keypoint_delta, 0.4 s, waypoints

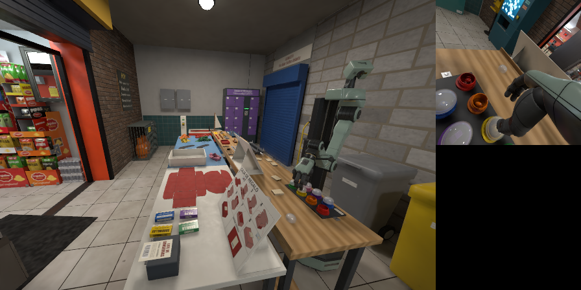R 527 476 782, 0 100 0, -81 0 -58, 57, tips 19 18 148, 31 94 150, 8 94 150, -13 49 79. Base. Camera 565, 1 28 96, 100 -2 0

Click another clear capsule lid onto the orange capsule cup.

R407498390501499506498499494t500500500i500500500m500499500r500500500 B500500500
